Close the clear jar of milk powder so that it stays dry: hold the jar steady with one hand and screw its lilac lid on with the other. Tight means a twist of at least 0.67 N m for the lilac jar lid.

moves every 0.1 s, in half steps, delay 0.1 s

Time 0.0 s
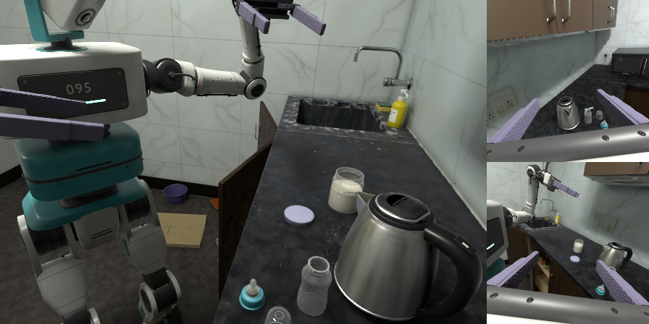C527 R442545366579529554557499418128e345586325 L529512422541528413410498457128e509561511

hold
L504510502501496502500
L508526504505492504500
L516550509506486505500
L525574512507480507500
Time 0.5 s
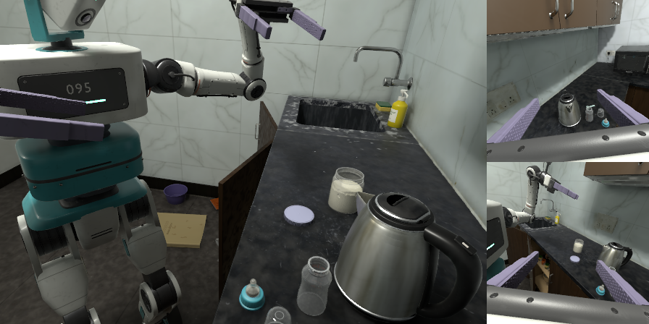C527 R442545366579529554557499418128e345586325 L530516422544531416412497453128e509562511

L529592514510478510500
L530600516511478509500
L531602517511478509500
L531604517511476509500
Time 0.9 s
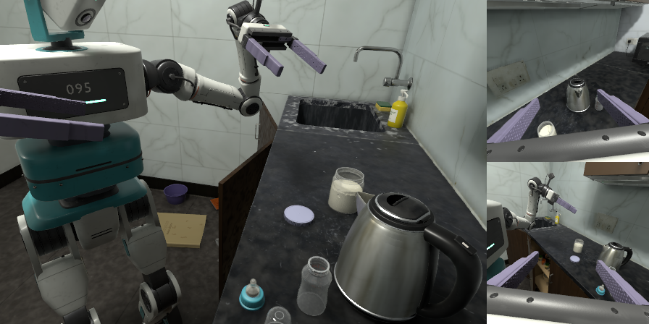C527 R442545366579529554557499418128e345586325 L536536426555539426421495439128e507575508

L531604517511476509500
L531604517510478510500e456554506
L531604517510478510500
L530604518511478509500
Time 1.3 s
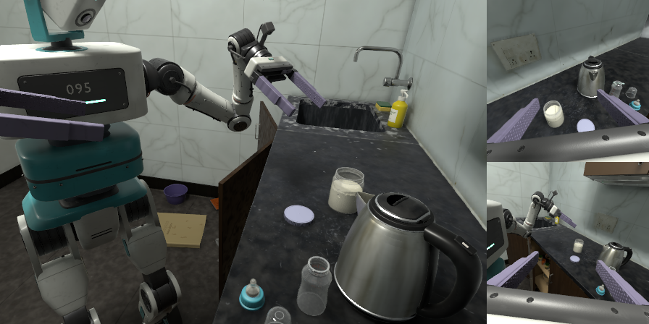C527 R442545366579529554557499418128e345586325 L543559429563549440433495426128e498590508

L530602518511478509500
L531602517510476510500
L535596512510476510500
L541588506511478509500
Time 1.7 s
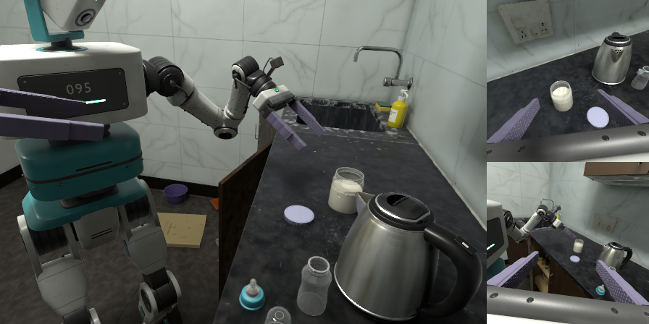C527 R442545366579529554557499418128e345586325 L550582433569558456448497415128e488599510

L537568501510480508500
L529544497507484507500
L519522496505490504500
hold
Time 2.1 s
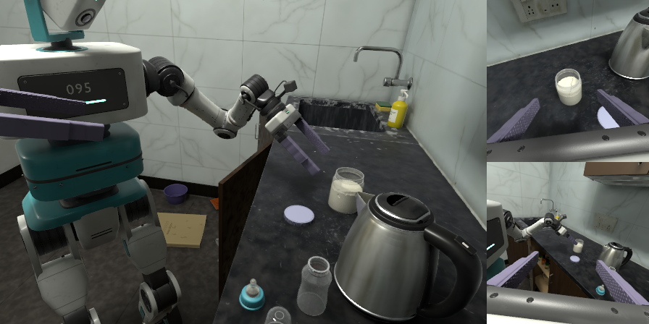C527 R442545366579529554557499418128e345586325 L558595433570564469460500408128e489598509

hold
hold
hold
L510510493
L521520488
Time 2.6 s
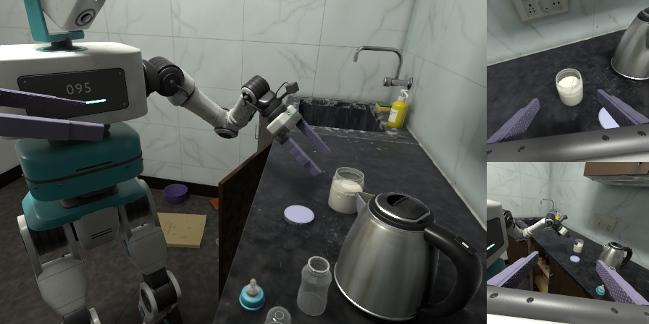C527 R442545366579529554557499418128e345586325 L558595433571564470461501408128e490598509

L538534481498500501500
L551546475
L557554470
L559556469499502498496
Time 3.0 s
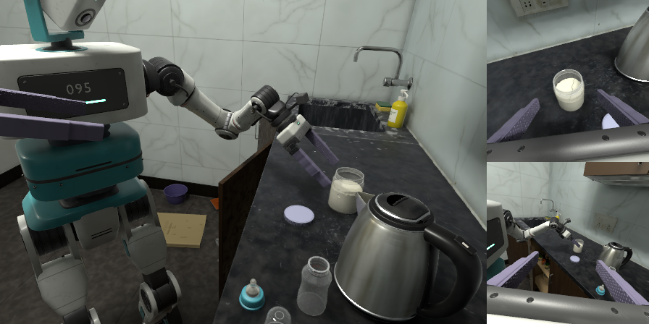C527 R442545366579529554557499418128e345586325 L566603429570565470461500408128e491598507

L549548473
L537536479
L524522486
L514512493
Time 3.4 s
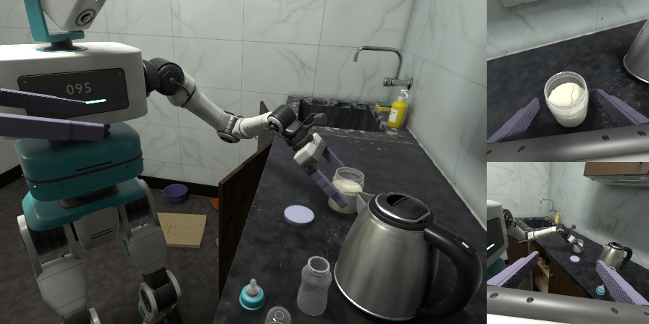C527 R442545366579529554557499418128e345586325 L577613423570564469460500408128e493599502

L505506497500500500496
hold
L500498500500500500496
hold
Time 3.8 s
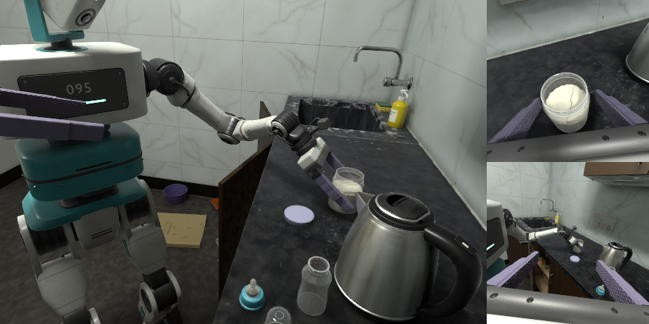C527 R442545366579529554557499418128e345586325 L579615422570564469460500408120e493600501

L500500500500500500496
L500500500
L500500500500500500496
hold
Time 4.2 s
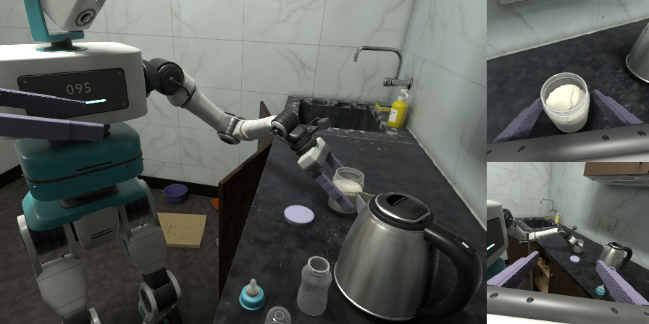C527 R442545366579529554557499418128e345586325 L579615422570564469460500408112e494600501

L500500500500500500496
hold
L500500500500500500496
hold
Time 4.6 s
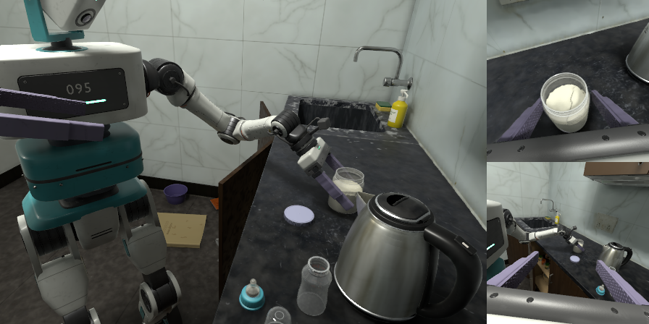C527 R442545366579529554557499418128e345586325 L579615422570564469460500408104e494600501

L500500500500500500496
hold
L500500500500500500496
hold
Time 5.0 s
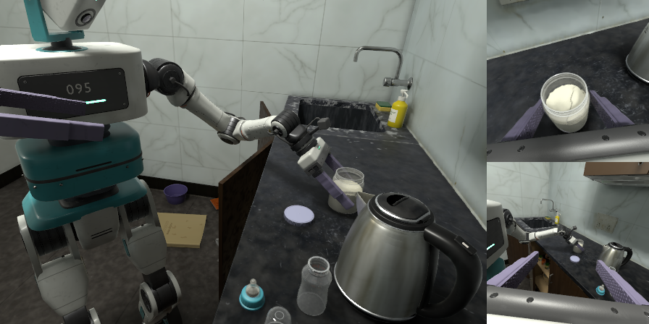C527 R442545366579529554557499418128e345586325 L579615422570564469460500408096e494600501

L500500500500500500496
hold
L500500500500500500496
hold
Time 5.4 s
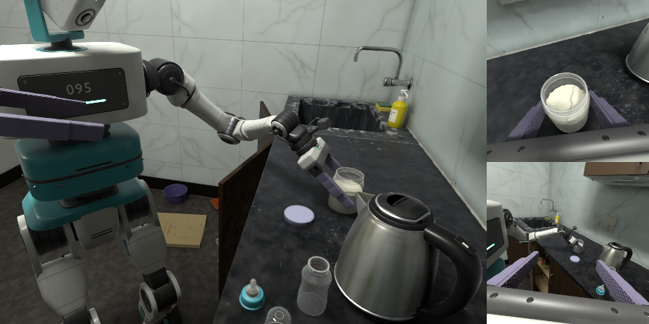C527 R442545366579529554557499418128e345586325 L579615422570564469460500408088e494600501

L500500500500500500496
hold
L500500500500500500496
hold
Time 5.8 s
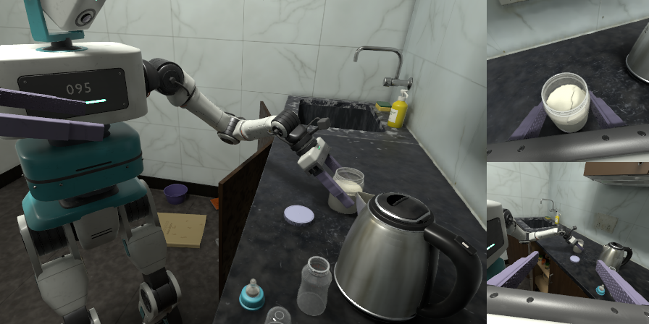C527 R442545366579529554557499418128e345586325 L579615422570564469460500408081e494600501

L500500500500500500496
hold
hold
L499486498
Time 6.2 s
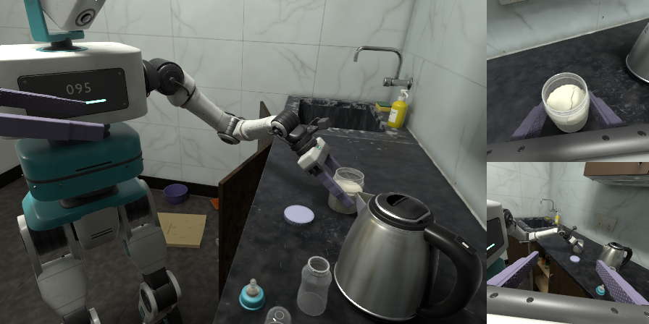C527 R442545366579529554557499418128e345586325 L579615422570564469460500408080e494600501

L493470493500502500500
L476460473500506500500
L457462452500506500500
L443476435500506500500
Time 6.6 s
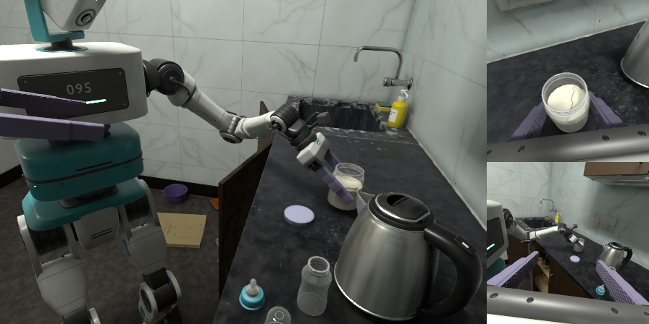C527 R442545366579529554557499418128e345586325 L576610420569565468458500409080e496598500

L436488428498508501500
L432496426498508501500
L431498424499506498500e514506454
L431498421499506498500e526486460
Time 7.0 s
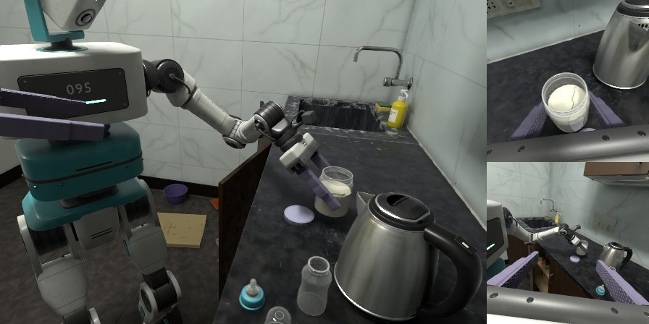C527 R442545366579529554557499418128e345586325 L563606405568565465454500411080e499600491

L432498423498508501500e532478458
L433500425499508503500e538470457
L433504427499508503500e540462456
L441508436500508500500e535460459
